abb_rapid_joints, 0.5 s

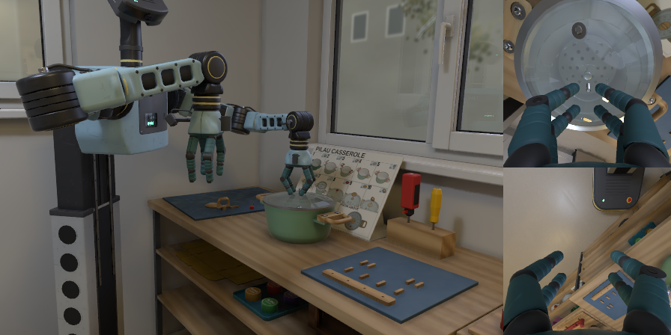R joints 72 78 -59 131 -84 103 143, 354 -279 289, 0 0 -100, 0 100 0, 65, tips 19 -41 131, 19 40 131, -19 40 131, -19 -40 131. L joints 67 37 -70 87 -109 94 34, 523 183 159, 0 0 -100, 98 -20 0, 21, tips 19 19 131, 19 -18 131, -19 -18 131, -19 18 131. Torso joints 744. Base. Camera 602 -1122 446, -17 97 -16, 98 18 1
T_ROB_R: MoveAbsJ [71.8,77.8,-58.6,131.5,-83.8,102.8,143.3], vmax, fine, tool0;
T_ROB_R: g_MoveTo 64.8;
T_ROB_R: Set_thumb [18.6,-40.5,131.0];
T_ROB_R: Set_index [18.6,40.4,130.9];
T_ROB_R: Set_middle [-18.6,40.3,130.8];
T_ROB_R: Set_ring [-18.6,-40.0,130.6];
T_ROB_L: MoveAbsJ [66.7,37.3,-69.9,86.7,-108.8,94.1,33.7], vmax, fine, tool0;
T_ROB_L: g_MoveTo 20.9;
T_ROB_L: Set_thumb [18.6,18.7,130.8];
T_ROB_L: Set_index [18.6,-18.4,131.1];
T_ROB_L: Set_middle [-18.6,-18.1,131.2];
T_ROB_L: Set_ring [-18.6,18.2,131.1];
Set_torso [743.9];
Set_base [0.0,0.0,0.0];

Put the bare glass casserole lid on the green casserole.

T_ROB_R: Set_thumb [18.6,-40.7,131.0];
T_ROB_R: Set_index [18.6,40.7,130.9];
T_ROB_R: Set_middle [-18.6,40.6,130.8];
T_ROB_R: Set_ring [-18.6,-40.4,130.6];
T_ROB_L: MoveAbsJ [67.9,40.0,-72.5,90.0,-107.0,92.9,-0.6], vmax, fine, tool0;
T_ROB_L: Set_thumb [18.6,19.0,131.1];
T_ROB_L: Set_index [18.6,-19.1,130.4];
T_ROB_L: Set_middle [-18.6,-18.5,131.3];
T_ROB_L: Set_ring [-18.6,18.5,131.2];
